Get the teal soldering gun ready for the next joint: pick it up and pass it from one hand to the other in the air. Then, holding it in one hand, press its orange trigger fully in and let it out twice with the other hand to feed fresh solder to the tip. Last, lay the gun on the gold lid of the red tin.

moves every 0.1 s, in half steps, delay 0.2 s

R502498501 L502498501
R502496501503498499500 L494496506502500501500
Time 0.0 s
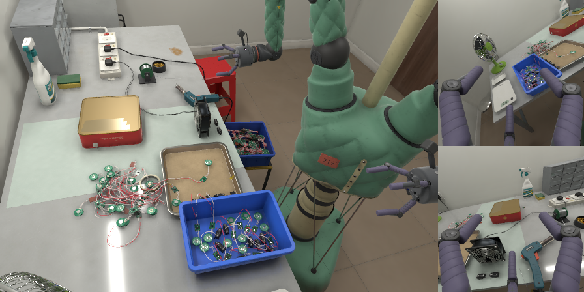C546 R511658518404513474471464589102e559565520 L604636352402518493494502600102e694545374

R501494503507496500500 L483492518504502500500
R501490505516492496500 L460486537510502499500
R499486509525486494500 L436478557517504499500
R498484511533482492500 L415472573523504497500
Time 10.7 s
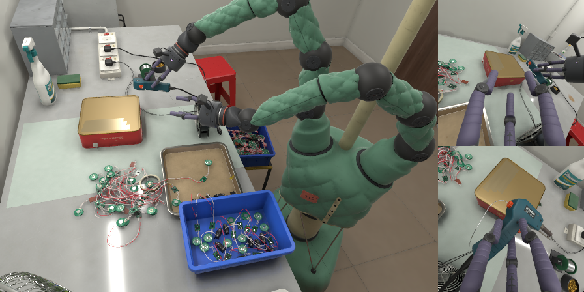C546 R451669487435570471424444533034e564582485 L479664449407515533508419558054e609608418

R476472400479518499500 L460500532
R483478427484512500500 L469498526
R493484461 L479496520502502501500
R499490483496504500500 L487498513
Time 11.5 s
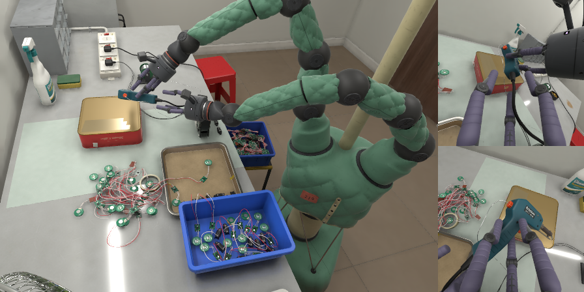C546 R446665466433567469428451550034e564581483 L469665456407514535508417555055e602615423

hold
hold
hold
R503494499499500502500
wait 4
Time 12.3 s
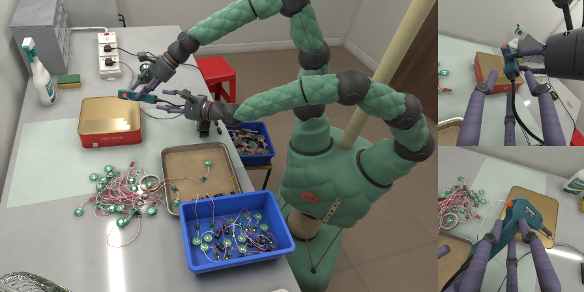C546 R446665466433567469428451550034e564581483 L469665456407514535508417555054e602615423

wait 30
L502496501
L492498505
L481500509
L470502515
L464504518498498499500
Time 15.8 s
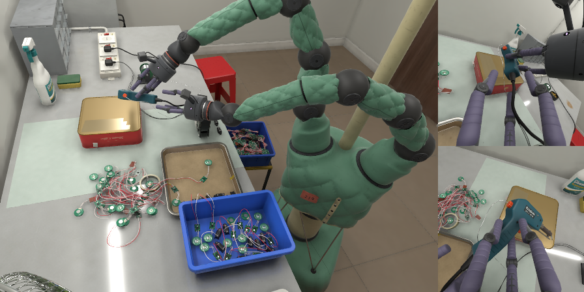C546 R446664466433567469428451550034e564581483 L468665456407513535508417555054e601616424

L461502519
L462502517
L465502516
L471500513497500501462
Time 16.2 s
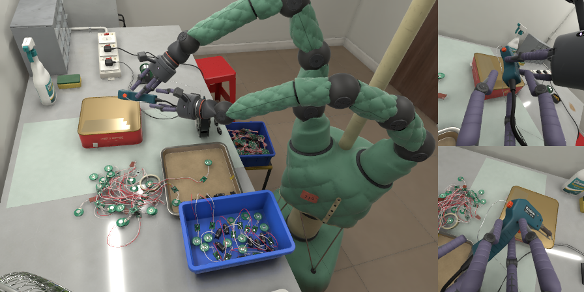C546 R446665466433567469429451550034e564581483 L461666459407514534508417556054e597623427

L482498510
L491496507
L498494503
hold
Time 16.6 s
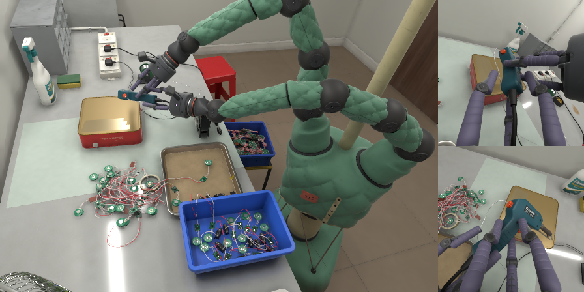C546 R445665466433567469429451550034e564581483 L456667461407515534507418557054e594627428

hold
hold
hold
hold
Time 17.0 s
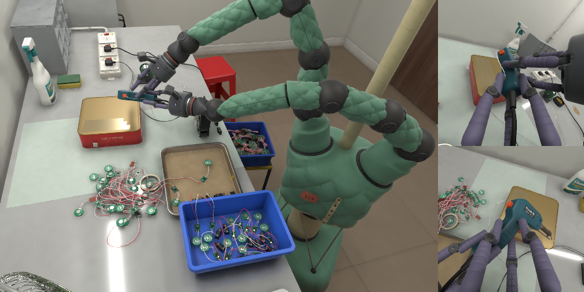C546 R445665466433567469429451550034e564582483 L456667461407515534508418557030e594627428

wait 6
R503494502500500500528
hold
hold
hold
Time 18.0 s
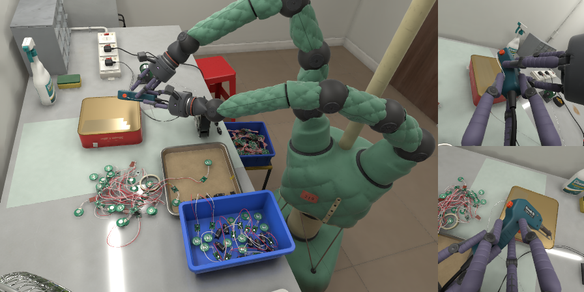C546 R445665466433567469428451550034e564582483 L456667461407515534508418557030e594627428

R504496500
hold
R504498500500500500508
R502498501499498502500
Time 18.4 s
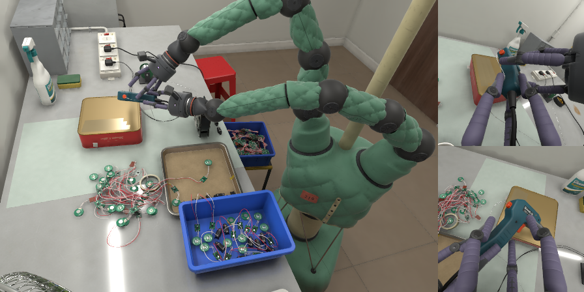C546 R446664466433567469429451550062e564581483 L456667461407516534507418557030e594627428

R498498503500496504500
R492500505499492506500
R489502507498488508500
R484502507497484510500
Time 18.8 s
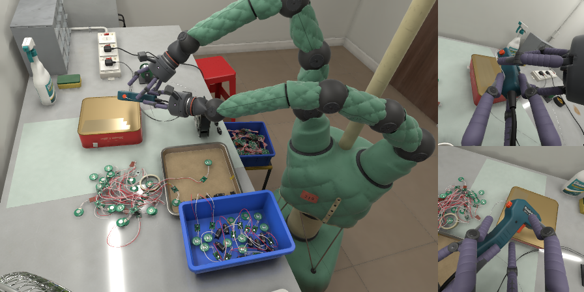C546 R445665466432566467428450549070e564582483 L456667461407515534507418557030e594627428

R482502508498484511500
R481498505498484511500
R482494503500486512500
R483492501500486512500
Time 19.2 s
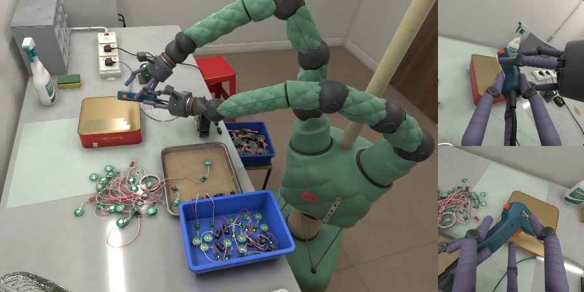C546 R442666467432562460427447543070e560585484 L456667461407515534507418557030e594627428

R486494501501488510500
R490496501
L503496502502500501500
R500494500
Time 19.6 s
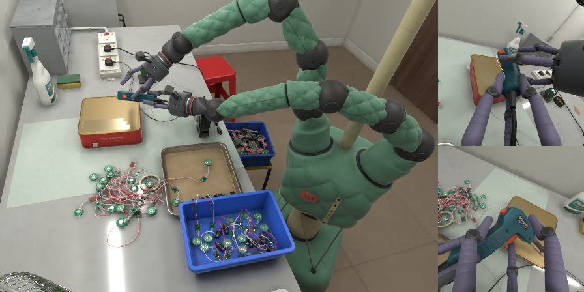C546 R438665468432558456427443537070e556587485 L456667461407515534507418557030e594627428

hold
hold
hold
R502496497500498500500
R501496491 L503494499
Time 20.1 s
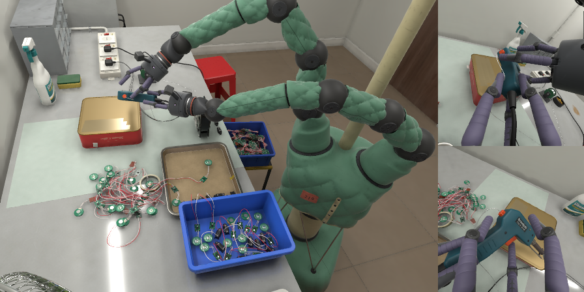C546 R438665467432558455427443537070e556587485 L456667462407515534507418556030e594627428

R502490485
R504486481
R505482480
R505482480
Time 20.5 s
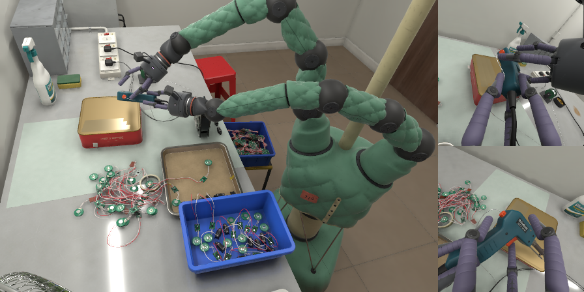C546 R438665466432558455427443536071e556587484 L456667461407515533506418556030e594627428

R505486484
hold
hold
hold
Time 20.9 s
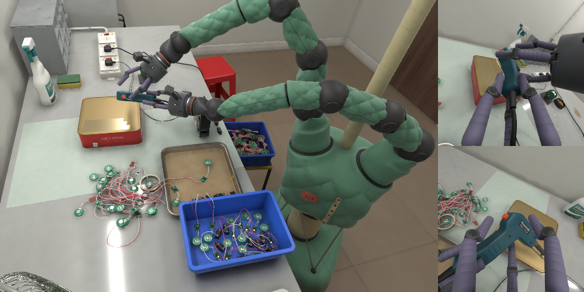C546 R438663464432558455427442536071e557586484 L456666460406515532506417556030e594627428

R506492494
hold
R503498502
R502504513
R499510521
R498512522
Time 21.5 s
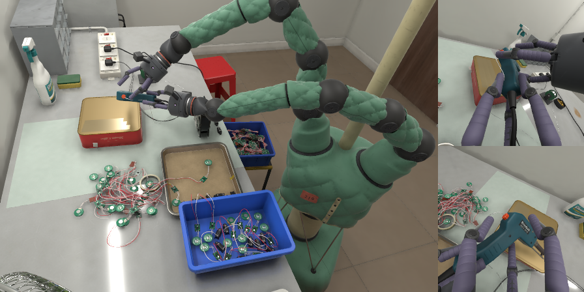C546 R438664464432558455427442536071e557586484 L456667460407515532506417556030e594627428

R500506516 L506498506
R501500505
R505490491
R508482479
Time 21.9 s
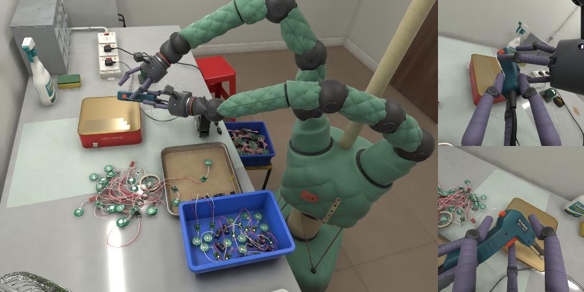C546 R438666467432558455427443536070e556587485 L456667461407516534507418556030e594627428

R508478475
R507478476
hold
hold
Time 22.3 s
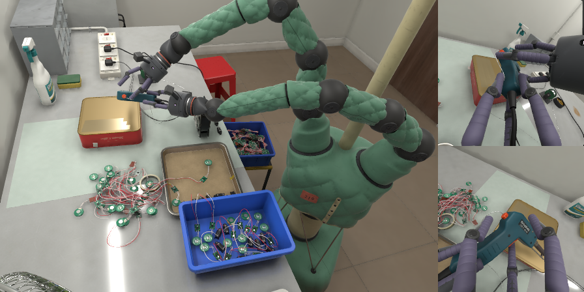C546 R438664464432558455427442536070e557586484 L456666461407515532507417556030e594627428

R503490495
hold
hold
R503498506
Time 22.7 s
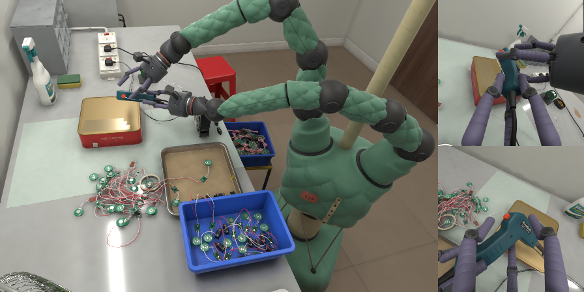C546 R438663463432558456427442536070e557586484 L455666460406514532507418556030e594627428

R501504514
R500510523
R499508525
R507498523
R516484524
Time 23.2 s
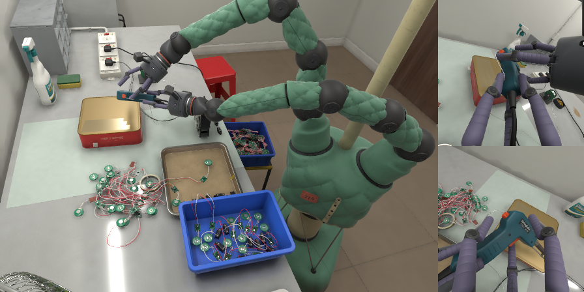C546 R438665466432558455427443536071e556587485 L456667461407515533507418556030e594627428

R534464532 L501500498504500500500
R549446543 L495504497512498500500
R562434553 L484518495523496500500
R569428557 L476528493533494499500
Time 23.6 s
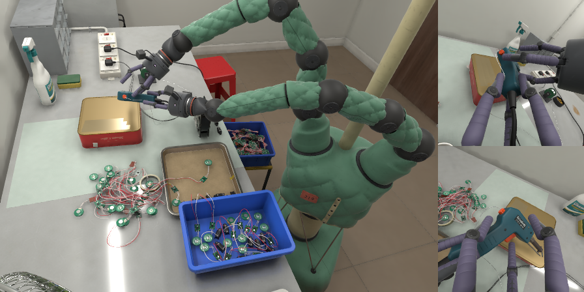C546 R441662470432558455427443537070e560585485 L456668461407515534506417555030e594628428

R569428557 L471536490540492496500
R563432554 L469540489543492495500
R552446542 L469540489544492496500
R538462530 L469542489544492496500
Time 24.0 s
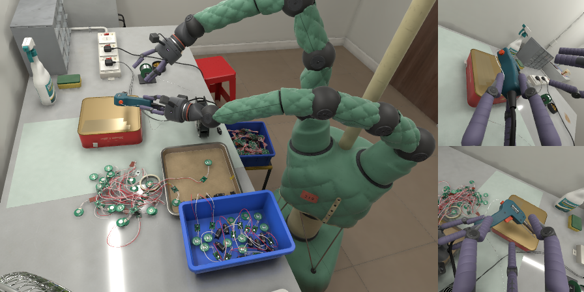C546 R452651480432557455427442537070e571580483 L451673460406511533503408539030e590638429

L469550489544492496500
R509488508 L471554490541492497500
L479552492534494497500
L486542496524496498500
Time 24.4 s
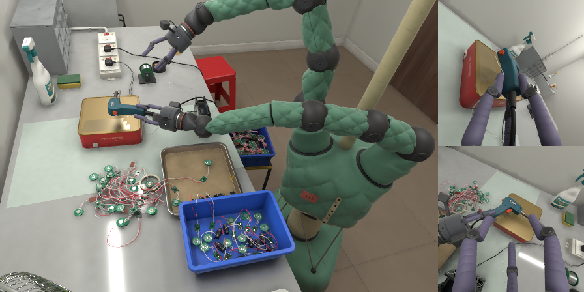C546 R457645485432558455427443537070e575578481 L445682458405506531498401513030e586653430

L495522497
R504496500 L501508498506498501500
hold
hold
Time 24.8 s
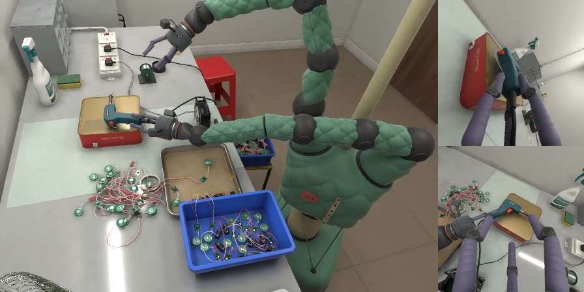C546 R457645485432558455427443537070e575578481 L442689457404504529496400500030e585664431

hold
hold
hold
hold
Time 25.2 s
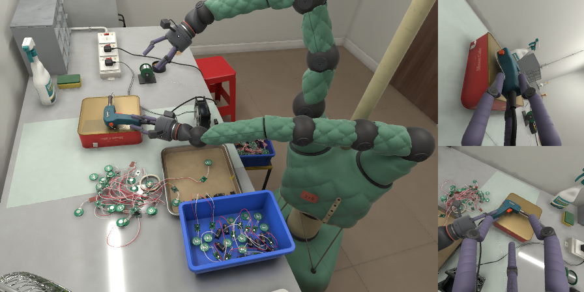C546 R457645485432558455427443537070e575578481 L442690457404503529496400499030e585664431

L506494501501500503500
hold
hold
hold
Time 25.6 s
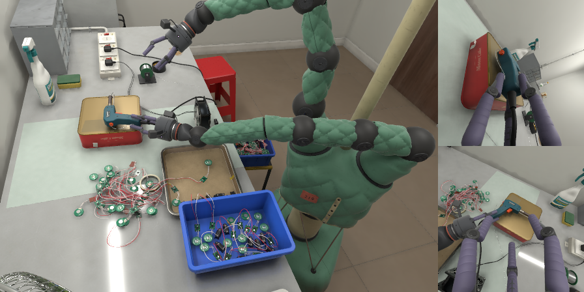C546 R457645485432558455427443537070e575578481 L442689457404503529496400499030e585664431

hold
hold
L504498500498500503500
L504504500
L504512500
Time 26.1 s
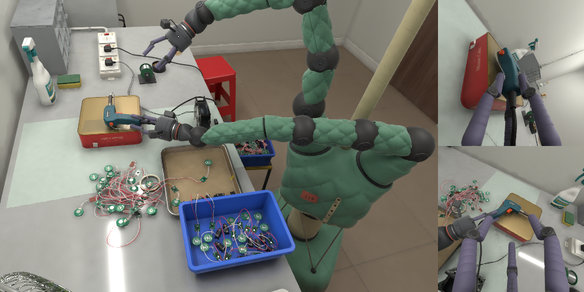C546 R457645485432558455427443537070e575578481 L442689457404503529497400499030e585664431

L504514498500500504500
L504512498499502506500
L505512499
L505506499
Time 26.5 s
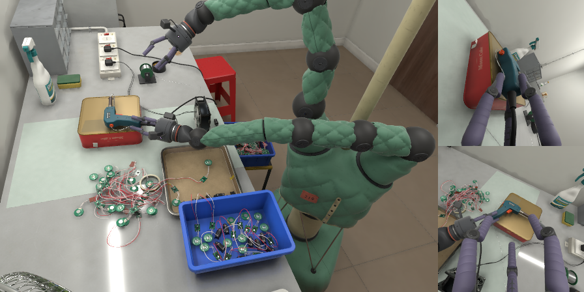C546 R457645485432558455427443537070e575578481 L442692457404502529498400500030e585669431

hold
hold
hold
L506498501498500499511
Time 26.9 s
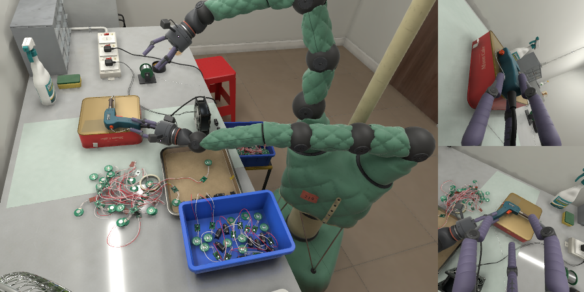C546 R457645485432558455427443537070e575578481 L442694457405501530499400501030e585671431

hold
hold
hold
L506500501
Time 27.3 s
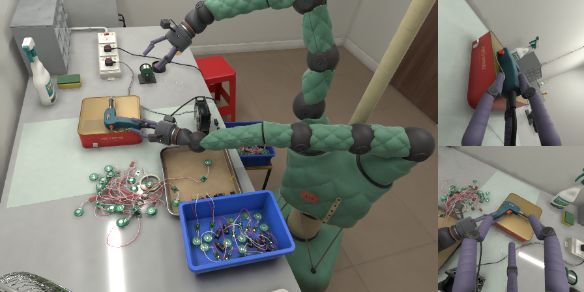C546 R457645485432558455427443537070e575578481 L442693457405501530499400501035e585671431

hold
L508502502500500500507
L514494499
L525490496499500497504
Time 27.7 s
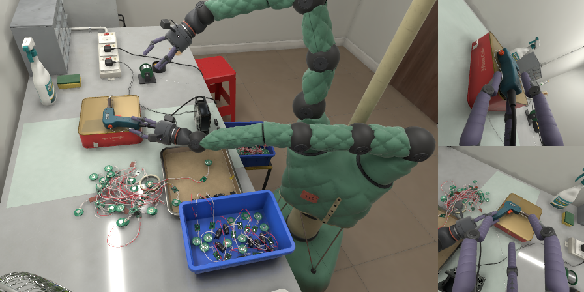C546 R457645485432558455427443537070e575578481 L442693456405500530500400501047e585671431

L547488488
L565490480
L582488472498500496500e522374467
L595488461496500491500e531372460
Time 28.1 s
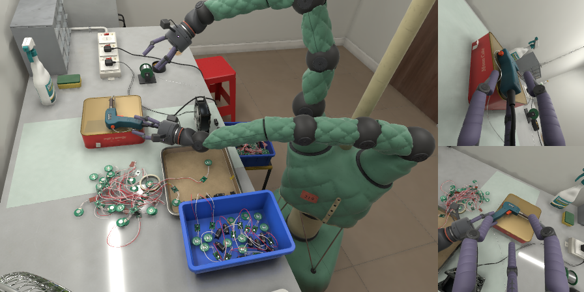C546 R457645485432558455427443537070e575578481 L447692455405501530499400501051e586656428

L599484451495500485500e536370454
L597480446493500480500
L584480448493500477500
L564482459493502480500
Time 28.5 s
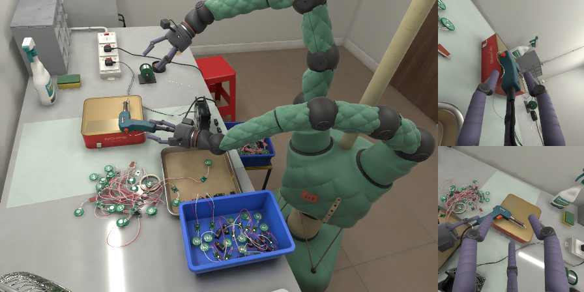C546 R457645485432558455427443536070e575578481 L463690448405509529492400503051e592634421

L541488473
hold
L509496496499500497500
hold
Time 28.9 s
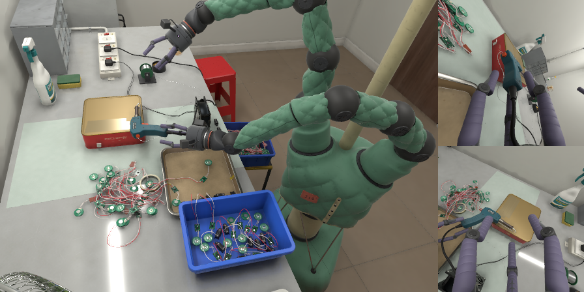C546 R457645485432558455427443536070e575578481 L472689442406518529483402506051e597624416

hold
hold
hold
hold
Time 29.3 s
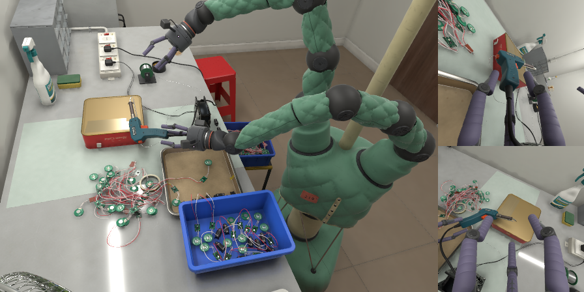C546 R457645485432558455427443537070e575578481 L472689442406518529482402506051e598623416

hold
hold
hold
hold
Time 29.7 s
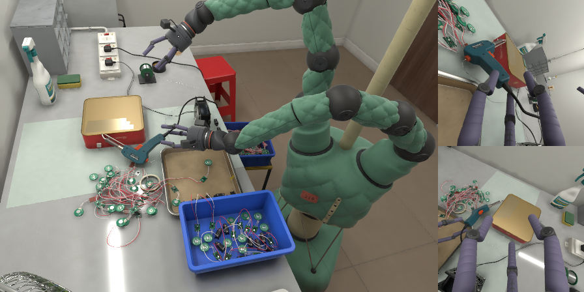C546 R457645485432558455427443537070e575578481 L472689442406518529483402506051e598623416

hold
hold
hold
L500498500504500498506
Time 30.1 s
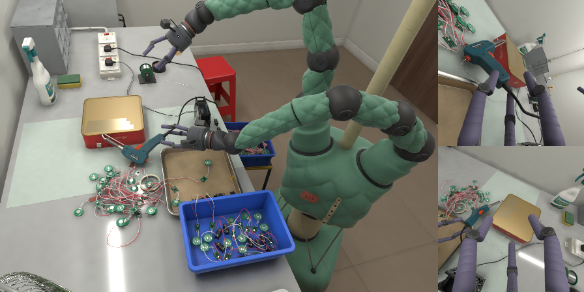C546 R457645485432558455427443537070e575578481 L472689442406518529483402506051e598623416

L497500501507498492500
L495504501513496489500
L494506503514496488500
L492506502517494487500
L490504501517494487500
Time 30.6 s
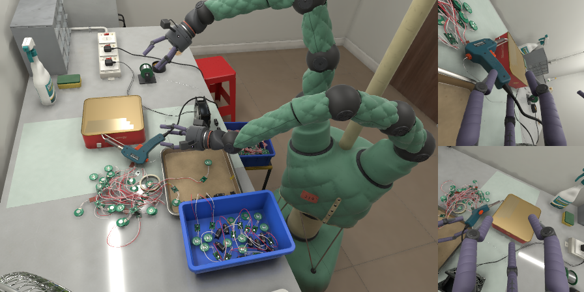C546 R457645485432558455427443537070e575578481 L471690442407522529477403499057e597624416

L493506500517494487500
L493508500517496487500
L493506500517496487500
L490506501518496485500
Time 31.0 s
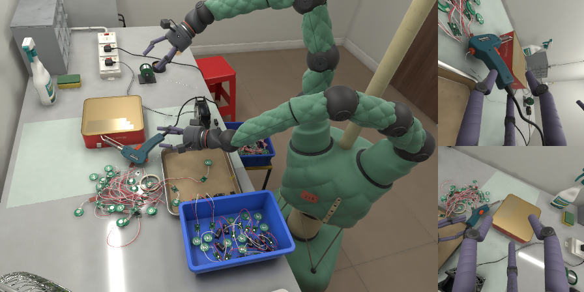C546 R457645485432558455427443537070e575578481 L469692442408526528470405489057e596625417

L492508502518494485500
L490508501518494485500
L491504499516494489500
L490506497515492490500
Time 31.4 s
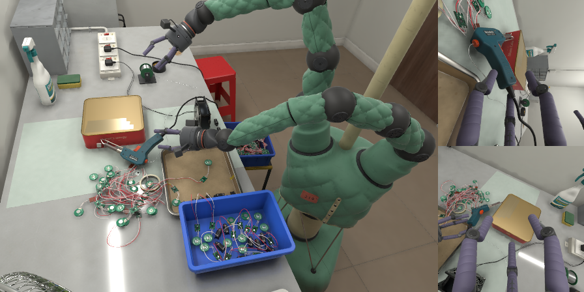C546 R457645485432558455427443537070e575578481 L467693442409531529463410477057e595626417

L492504490513488498500
L493502484509486505500
L495498481504484509500
L496496479503484511500
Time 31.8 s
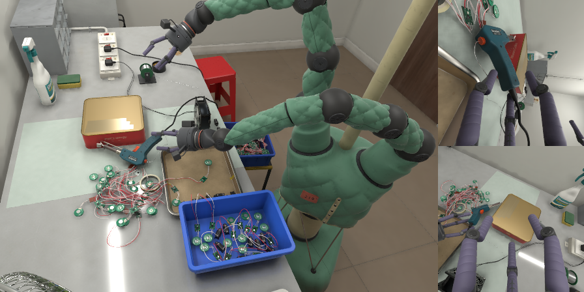C546 R457645485432558455427443537070e575578481 L465695441408531526462413468057e594628418

L496496479501486510500
L497498482501488510500
hold
hold
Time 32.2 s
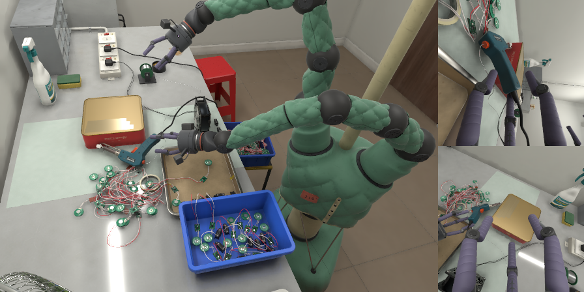C546 R457645485432558455427443537070e575578481 L464695438405525519470412464057e594630418

hold
L503496499500498500500
hold
hold
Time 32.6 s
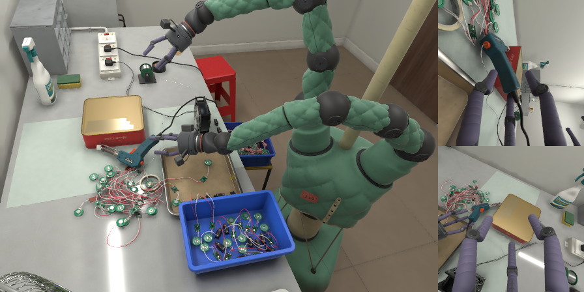C546 R457645485432558455427443537070e575578481 L464695437404524517471411464057e594630418

hold
hold
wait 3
R501508491498498496500
R496524479494494490500
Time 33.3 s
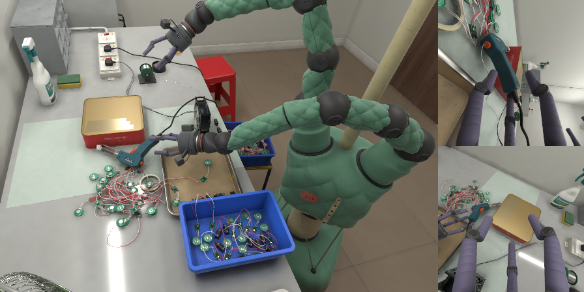C546 R457645485432558455427443537070e575578481 L464695437404524517471411463057e594630418

R489550456491490481500
R484574437487486471500
R479590422483482466500
R479598418482482464500
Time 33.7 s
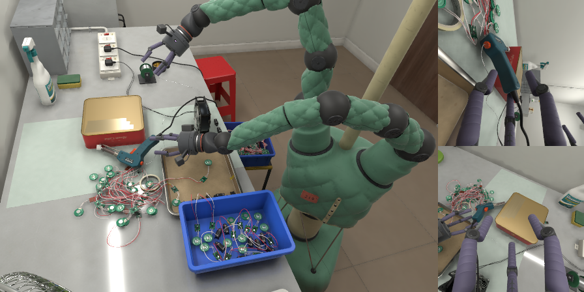C546 R455652478440562449420452535070e569580483 L464695437404524517471411463057e594630418

R478600415482482464500
R478598415482482464500
R479598413480480463500
R478598415480480463500
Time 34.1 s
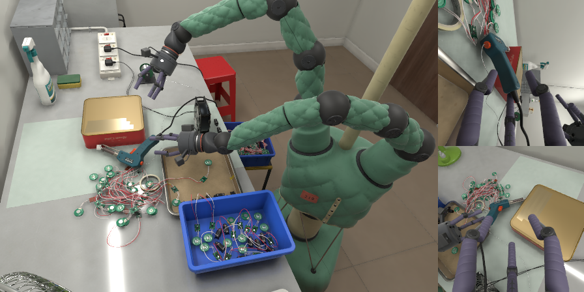C546 R451670464461567437408474530070e552589487 L464695437404524517471411463057e594630418

R479598413480482463500
R480596416483484466500
R483586418486488476500
R488574423491492483500
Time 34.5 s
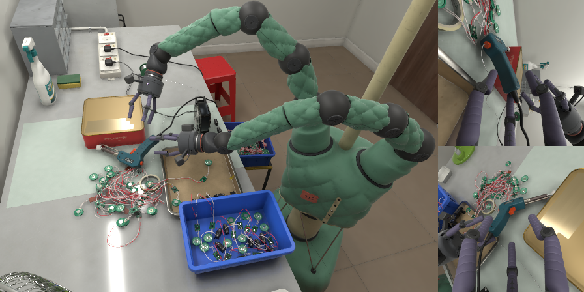C546 R447687449484566427402499520070e533603486 L464695437404524517471411463057e594630418

R494556436495496492500
R496538449
R496520463
R496504472
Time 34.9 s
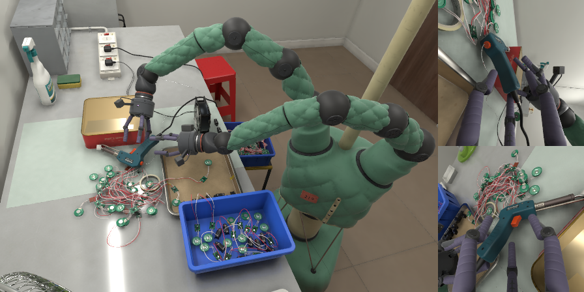C546 R445699437492564424402507516070e525613483 L464695437404524517471411463057e594630418

R497494482
R498486487
hold
hold
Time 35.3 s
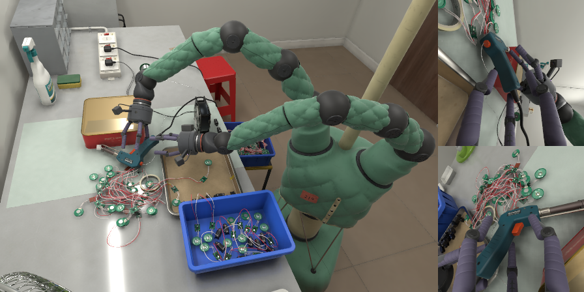C546 R445700433492564424402507516071e524613481 L464695437404524517471411463057e594630418

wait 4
R502494501
hold
hold
hold
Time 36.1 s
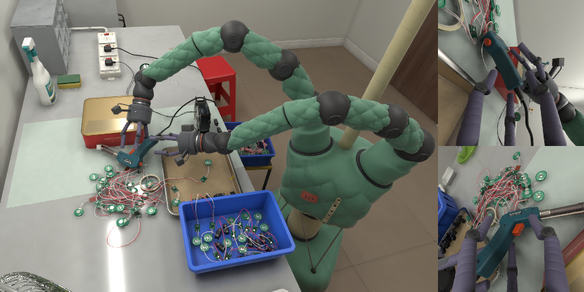C546 R444699433492564424402507516071e524613481 L464695437404524517471411463057e594630418

hold
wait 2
L502498501496500500500
L499500502493502500500
L499500502488502500500
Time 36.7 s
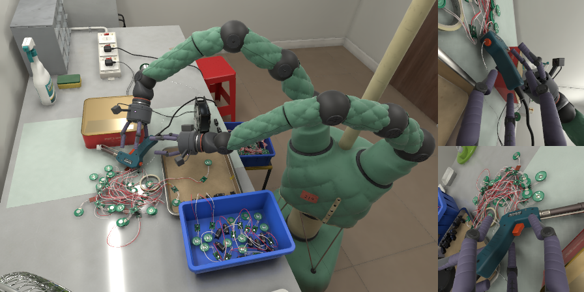C546 R444699433492564424402507516071e524613481 L464695437404524516471411464057e594630418

L497502501486502501500
L497500501486502501500
L497502501486504501500
L496500500487504499500
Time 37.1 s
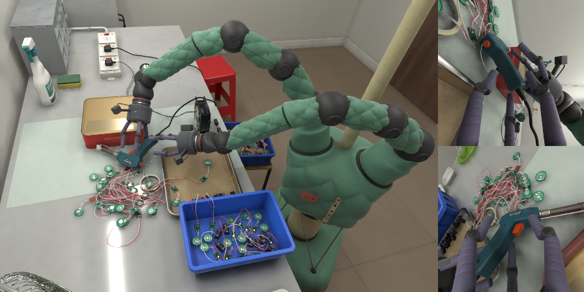C546 R444699433492564424402507516071e524613481 L463696437405525516471409471057e593631419

L497498498487504499500
L497496498486502501500
L497498498486502501500
L496498500486502501500
